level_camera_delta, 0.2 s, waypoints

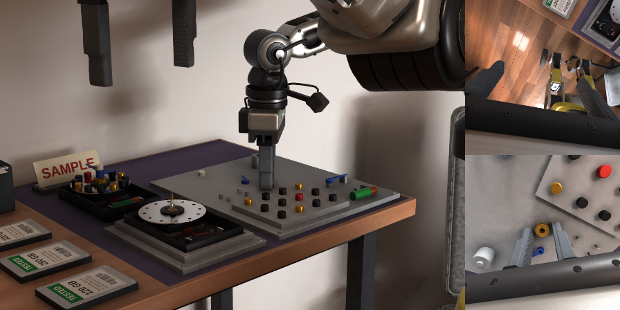R 54 392 1190, 0 100 0, -17 0 -99, 30. L -85 124 733, 0 100 0, 57 0 82, 110. Base. Camera 1266, 0 28 96, 100 1 0

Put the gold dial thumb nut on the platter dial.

R500502500 B500500500
